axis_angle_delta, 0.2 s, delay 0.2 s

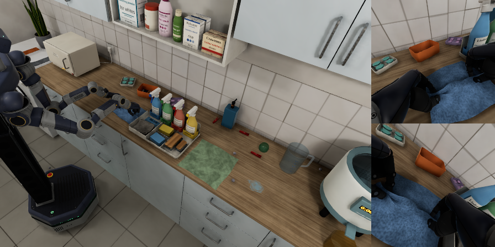R 671 -20 28, 1 1 -100, 89 45 1, 0, tips 15 38 123, 16 56 123, 7 45 62, -10 42 56, -22 42 51. L 600 99 29, 22 -42 -88, -89 -46 0, 0, tips 19 -37 124, 17 -57 126, 7 -44 64, -10 -41 57, -21 -41 52. Base. Camera 422 -1304 1197, 34 63 -70, 91 -41 7

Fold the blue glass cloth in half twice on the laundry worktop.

right position: -2.1 -0.8 5.6; rotation: 0.56 -0.61 0.56 0.1; gripper: 0.0; thumb: 0.1 0.8 -0.2; index: 0.1 -0.7 -0.2; middle: 0.0 0.0 0.0; ring: 0.0 0.0 0.0; little: 0.0 0.0 0.0
left position: -2.0 -1.0 5.5; rotation: 0.17 -0.05 0.98 0.6; thumb: -0.2 -1.0 -0.3; index: 0.2 1.3 -0.5; middle: 0.0 -0.1 -0.1; ring: 0.0 -0.2 -0.1; little: 0.0 -0.1 -0.1
base: 0.0 0.0 0.0
